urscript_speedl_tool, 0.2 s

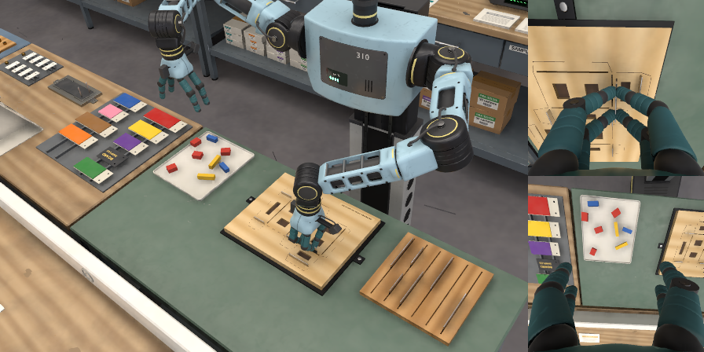R -308 829 1236, 0 100 0, 81 0 -58, 112, tips 19 -66 131, 19 66 131, -19 66 131, -19 -66 131. L 0 1065 891, -6 100 5, -65 0 -76, 0, tips 18 6 129, 19 -6 130, -19 -6 130, -19 5 131. Base. Camera 1124, -7 68 73, 99 10 0

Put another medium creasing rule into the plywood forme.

speedl(in_tool([0.000, 0.000, 0.000, 0.00, 0.00, 0.00]), a=5) # right
rq_move(0) # right
set_thumb([0.000, 0.000, 0.000]) # right
set_index([0.000, 0.000, 0.000]) # right
set_middle([0.000, 0.000, 0.000]) # right
set_ring([0.000, 0.000, 0.000]) # right
speedl(in_tool([0.003, -0.014, 0.019, 0.00, 0.00, -0.04]), a=5) # left
rq_move(255) # left
set_thumb([0.000, 0.000, 0.000]) # left
set_index([0.000, 0.000, 0.000]) # left
set_middle([0.000, 0.000, 0.000]) # left
set_ring([0.000, 0.000, 0.000]) # left
set_base([0.000, 0.000, 0.00])
